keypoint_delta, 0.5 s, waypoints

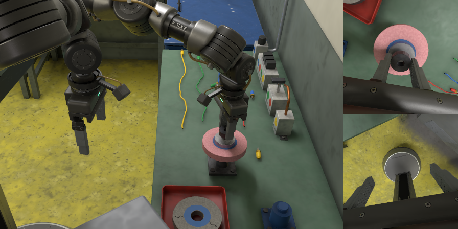R -171 589 676, 0 100 0, -16 0 -99, 110. L 159 700 813, 0 100 0, -28 0 96, 37. Camera 842, 1 62 78, 100 -1 0

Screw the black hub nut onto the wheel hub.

R500500500 L500508501502501495499501504
